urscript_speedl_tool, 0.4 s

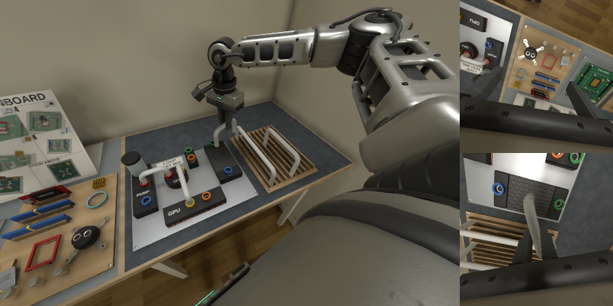R -15 315 426, 1 100 -1, -78 1 62, 15. L -390 176 84, 0 100 0, -84 0 -55, 110. Base. Head -33 47. Camera 471, 0 73 68, 100 0 0

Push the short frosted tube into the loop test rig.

speedl(in_tool([0.095, 0.131, 0.026, -0.01, 0.00, 0.72]), a=5) # right
rq_move(255) # right
speedl(in_tool([0.000, 0.000, 0.000, 0.00, 0.00, 0.00]), a=5) # left
rq_move(0) # left
set_base([0.000, 0.000, 0.000])
set_head([0.00, 0.00])
